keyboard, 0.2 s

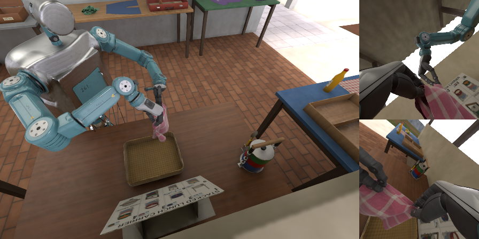R -101 583 447, -1 100 -1, 97 1 -25, 0, tips 16 34 124, 22 48 125, 3 46 125. L -98 586 557, 13 37 -92, -6 93 37, 0, tips 14 -37 126, 21 -50 126, 6 -52 127. Base. Camera 1664, 1 79 62, 100 -1 0

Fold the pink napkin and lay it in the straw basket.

R> d20 f5 s33 q7 L> d8 f5 s34 q5
